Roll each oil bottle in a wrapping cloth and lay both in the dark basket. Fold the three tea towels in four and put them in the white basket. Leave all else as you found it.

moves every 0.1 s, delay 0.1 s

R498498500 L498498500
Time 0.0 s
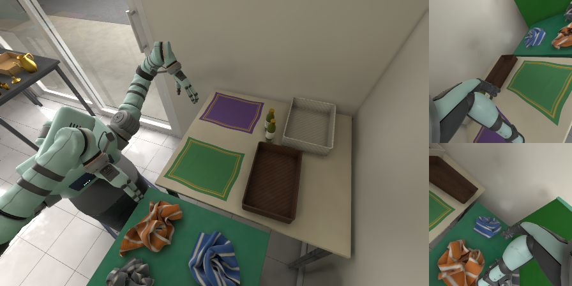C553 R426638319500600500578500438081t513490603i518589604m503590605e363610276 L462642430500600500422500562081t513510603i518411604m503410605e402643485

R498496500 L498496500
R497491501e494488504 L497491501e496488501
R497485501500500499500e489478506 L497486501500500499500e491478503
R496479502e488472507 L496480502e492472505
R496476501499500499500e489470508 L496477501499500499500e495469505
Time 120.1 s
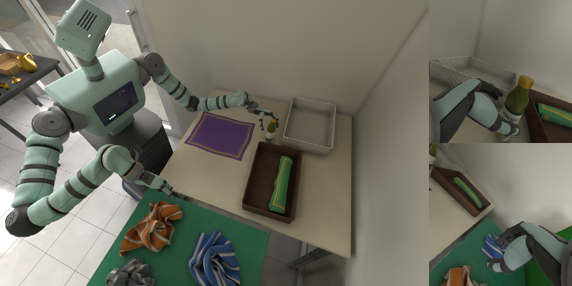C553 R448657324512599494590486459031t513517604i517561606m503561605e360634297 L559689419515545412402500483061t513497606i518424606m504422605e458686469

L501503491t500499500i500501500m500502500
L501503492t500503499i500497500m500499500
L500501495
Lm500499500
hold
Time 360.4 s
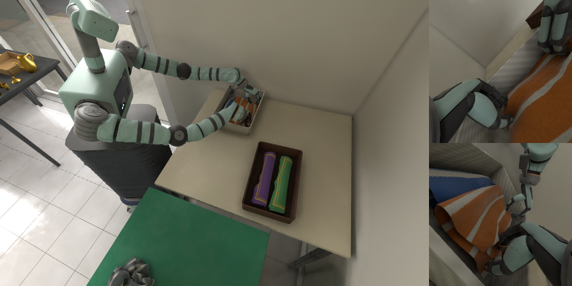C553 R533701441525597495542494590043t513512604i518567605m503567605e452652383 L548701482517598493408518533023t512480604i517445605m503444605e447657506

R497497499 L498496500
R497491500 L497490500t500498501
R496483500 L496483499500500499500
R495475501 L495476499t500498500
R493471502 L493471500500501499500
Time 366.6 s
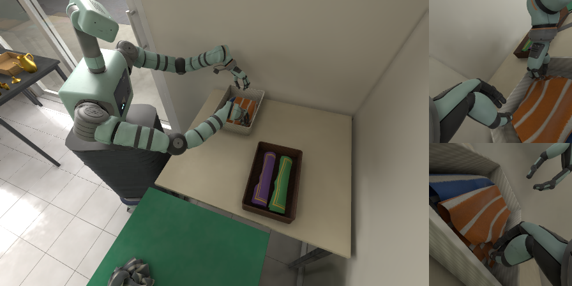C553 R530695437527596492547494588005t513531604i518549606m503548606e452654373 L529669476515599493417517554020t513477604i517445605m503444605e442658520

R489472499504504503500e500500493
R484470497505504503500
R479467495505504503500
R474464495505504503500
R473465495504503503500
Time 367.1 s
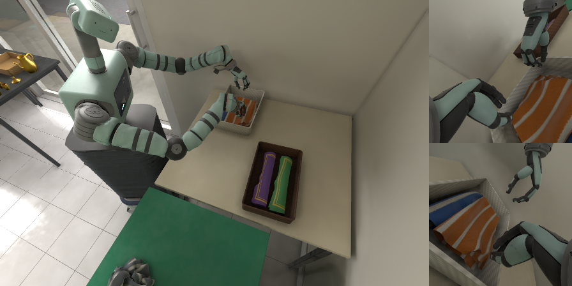C553 R524680436523597497553490584005t513531604i518549606m503548606e452653366 L529669476515599493417517554020t513477604i517445605m503444605e442658520

R482477496502502502500
R493491498
hold
hold
hold
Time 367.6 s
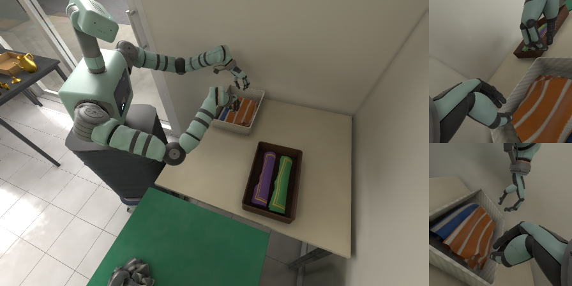C553 R516671435521598500556488582005t513531604i518549606m503548606e452652361 L529669476515599493417517554020t513477604i517445605m503444605e442658520

hold
B500500498
B499499490
B497499479
B495498469
B493498459
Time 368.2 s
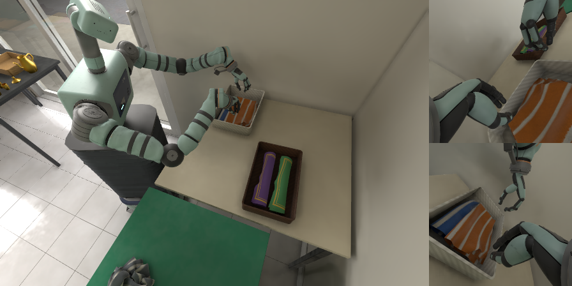C553 R516671430520598499558489580005t513531604i518549606m503548606e449652357 L530670471515599492419517556020t513477604i517445605m503444605e444658518

B492497450
B491497441
B490496435
B489496429
B489496425
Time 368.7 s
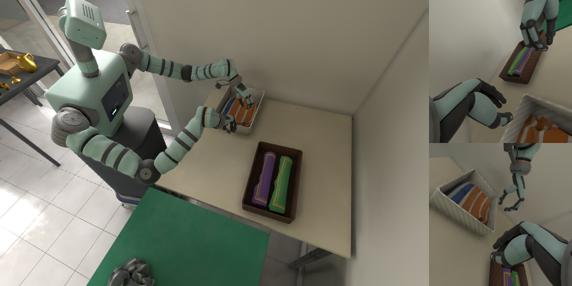C553 R508671397520598495573488567005t513531604i518549606m503548606e428652340 L529669435513599490432517571020t513477604i517445605m503444605e455658498

B488496423
B488496422
B488496423
B489496425
B489496429
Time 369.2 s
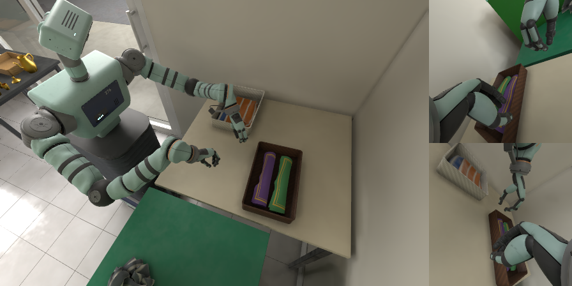C553 R484671354518598490590488543005t513531604i518549606m503548606e391652323 L516669384510599486456517588020t513477604i517445605m503444605e464658466

B490496435
B491497442
B492498449
B493498457
B495498467
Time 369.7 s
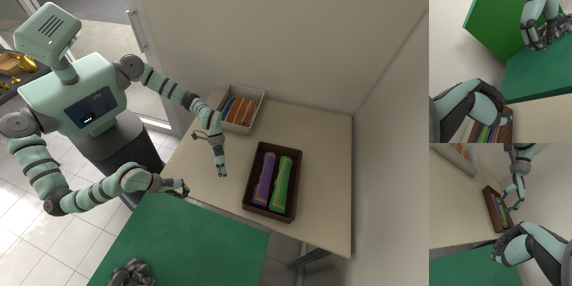C553 R457671325515598486597488520005t513531604i518549606m503548606e359652317 L494669346506599485478517596020t513477604i517445605m503444605e463658439

B497498478
B499499489
hold
hold
hold
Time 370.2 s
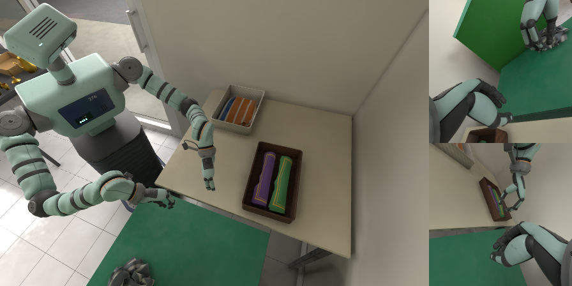C553 R447671318514598485598488513005t513531604i518549606m503548606e349652317 L486669336505599484485517598020t513477604i517445605m503444605e462658430

hold
hold
hold
hold
R499498501500501500500t500499500
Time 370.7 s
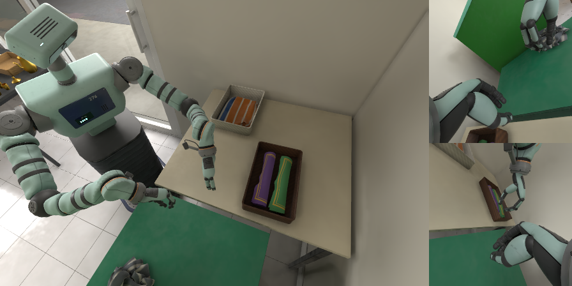C553 R447671318514598485598488513005t513531604i518549606m503548606e349652317 L486669336505599484485517597020t513477604i517445605m503444605e462658430

R497498501501507499500t500494500i500505499m500506499
R495498501501514499500t500488500i500511499m500511499
R494499501501517499500t500489500i500511500m500511500
R495499501501517499500t500492500
R495499500501517499500
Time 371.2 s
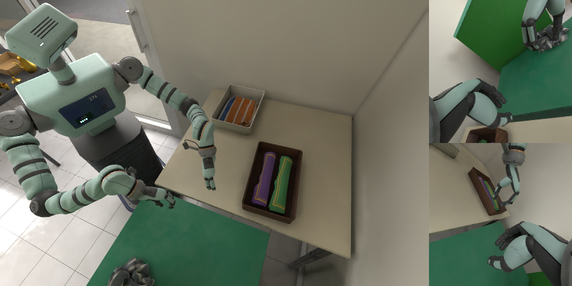C553 R446671318512598484599487492025t513520604i518558605m503559605e348654317 L486669336505599484485517597020t513477604i517445605m503444605e462658430

R494499499501517498500
R493499498501517498500
R493499498501516499500
R493499498502516499500
R493499497502517499500
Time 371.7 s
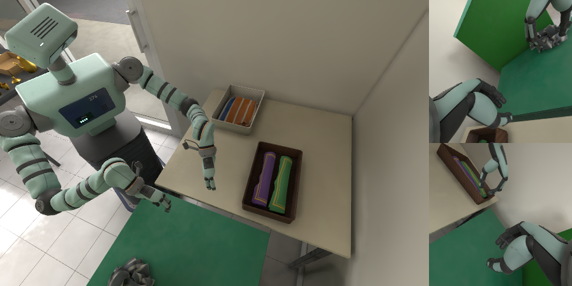C553 R443671317509598483591485461029t513518604i518560606m503560605e349657320 L486669336505599484485517597020t513477604i517445605m503444605e462658430

R492500496501517499500
R492500496501517499500
R492499495501517499500
R492499494501517499500
R491500495501517499500
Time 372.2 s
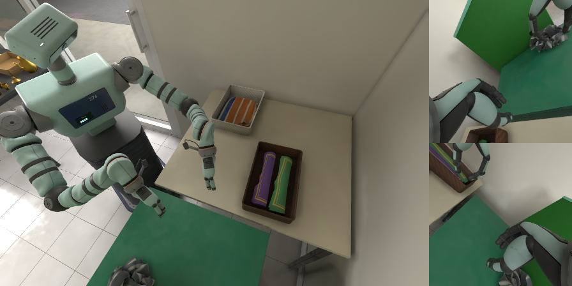C553 R439671314506598484573485434029t513518604i518560606m503560605e351661324 L486669336505599484485517597020t513477604i517445605m503444605e462658430

R491500494501517499500
R491501494501517499500
R491500493501517499500e506503508
R491500493501516499500
R491500492501516499500
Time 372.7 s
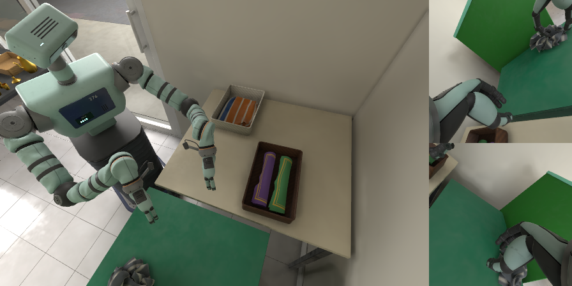C553 R435672311503599485548485413029t513518604i518560606m503560605e354665330 L486669336505599484485517597020t513477604i517445605m503444605e462658430

R490501492501517499500
R490501492501517500500
R490501492501517500500
R490501491501517499500
R490501491501517499500
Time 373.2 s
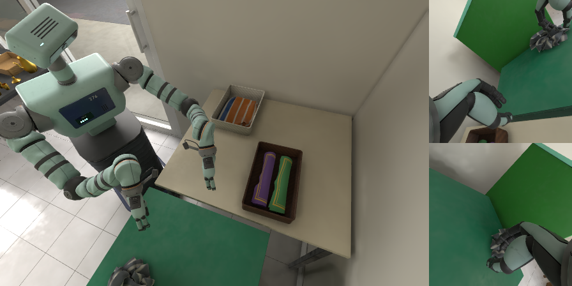C553 R430674306500599488518488402029t513518604i518560606m503560605e358667337 L487669336505599484485517597020t513477604i517445605m503444605e462658430

R490501491501517499500
R489500491500517499500e506497506
R489501490500516499500
R488502488501517499500
R487504486502518499500
